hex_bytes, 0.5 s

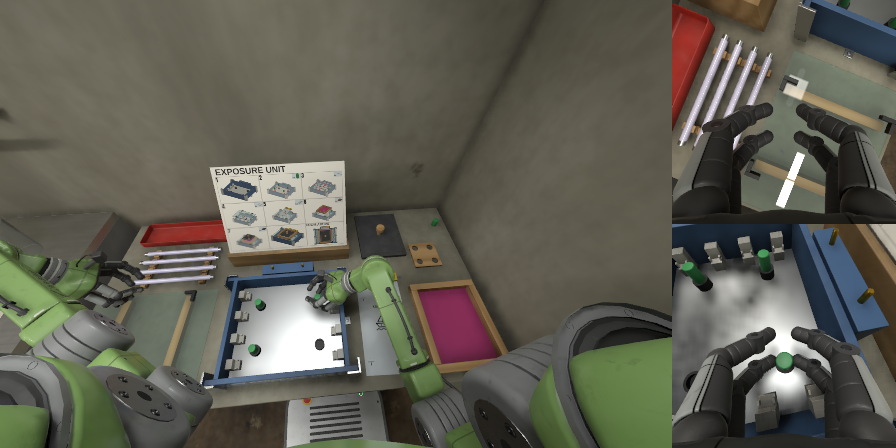R -68 700 274, -69 72 6, 9 1 100, 16, tips 18 -16 147, 18 16 147, -18 17 147, -18 -16 147. L -569 601 260, 38 91 18, 43 0 -90, 25, tips 18 21 146, 18 -20 146, -18 -20 146, -18 20 146. Base. Camera 770, 0 78 63, 100 0 0

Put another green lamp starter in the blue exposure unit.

807800800800800800C7D8007B88028008497FF80085A80F8007A2800800800800800800800CD0800800800800800800800800800800800800800800800
